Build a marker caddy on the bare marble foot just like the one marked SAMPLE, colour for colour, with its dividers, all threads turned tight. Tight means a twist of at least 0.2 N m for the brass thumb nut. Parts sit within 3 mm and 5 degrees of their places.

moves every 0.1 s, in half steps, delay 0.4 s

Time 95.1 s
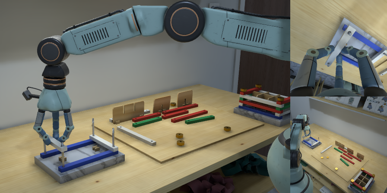C516 R434603492495600497577506564018t500479647i512509645m488509645e522521489

R500510500
hold
hold
Rt500505498i500497499m501497499
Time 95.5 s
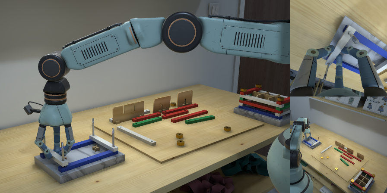C516 R434613492495600497577506564018t500479647i512509645m488509645e521528489

Rt500500499i505500500m496500500
Rt500495499i510503501m490503501
Rt500493499i512504501m488504501
Rt500493500i511504501m489504501
Rt500496501i505503501m494503501
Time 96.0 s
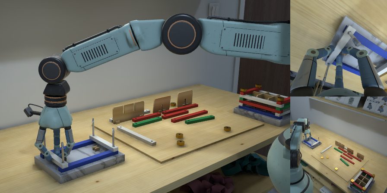C516 R434614492495600497577506564018t500479647i512510645m488509645e521528489

Rt500499500m498501500
hold
hold
hold
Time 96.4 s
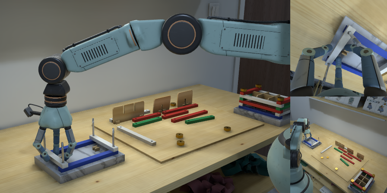C516 R434614492495600497577506564040t500472647i525514646m476514646e521528489

R500486500
R500464500
R509442508500496500500
R522422524501492499500
R541420544501484499500
R559440565501474499500
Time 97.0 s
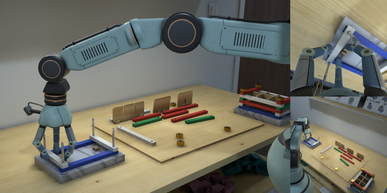C516 R434612492495600497577506564040t500472646i525514647m476514646e521527489

R573462578501470499500
R577480582501468499500
R580490584501468499500
R580498584501468499500
